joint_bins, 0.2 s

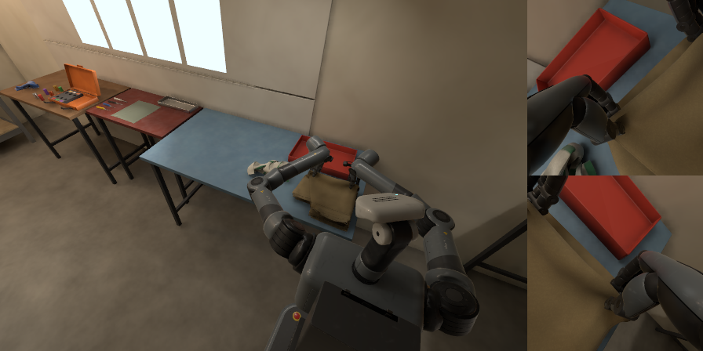R joints 84 16 -70 64 67 -77 53, 655 95 81, -28 -6 -96, 94 20 -28, 3, tips 18 33 124, 24 54 125, 6 52 126, -13 49 121. L joints 51 59 -41 91 65 -81 29, 649 285 81, -27 3 -96, -96 10 28, 3, tips 16 -33 124, 24 -54 125, 6 -52 126, -13 -49 121. Torso joints 556. Base. Camera -299 115 965, 64 33 -70, 46 -89 1

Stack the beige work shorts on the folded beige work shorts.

130 112 128 95 136 131 111 0 128 128 128 128 128 128 128 128 128 128 128 128 134 117 122 108 130 127 120 1 128 128 128 128 128 128 128 128 128 128 128 128 128 128 128 128
